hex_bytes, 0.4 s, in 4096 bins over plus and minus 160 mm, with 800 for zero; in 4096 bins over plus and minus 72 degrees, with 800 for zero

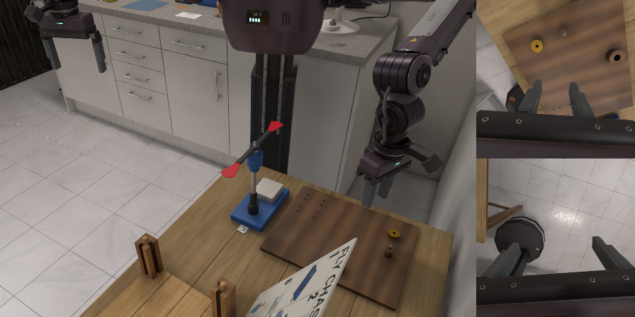R -386 355 854, 0 100 0, -98 0 18, 110. L 295 556 601, 0 100 0, -84 0 -54, 41. Base. Camera 1480, 0 60 80, 100 1 0

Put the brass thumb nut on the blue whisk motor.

7FE7F77FC800800800000A12612A7F8017FF67DA0B800800800
